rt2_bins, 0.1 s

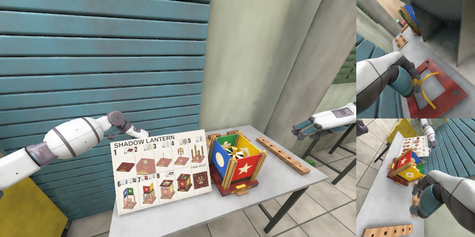R 669 -571 269, 40 -6 -91, 12 99 -1, 34, tips 21 31 153, 34 85 154, 9 85 154. L 811 220 66, 14 1 -99, -14 99 -1, 12, tips 22 -40 153, 34 -72 155, 9 -72 155. Base. Head 0 29. Camera 242 0 587, 88 0 -48, 0 -100 0

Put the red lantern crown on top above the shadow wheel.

0 128 128 128 128 128 128 181 128 128 128 128 128 128 128 128 128 128 128 132 128 128 128 255 128 128 128 128 128 128 128 128 128 128 128 128 128 128
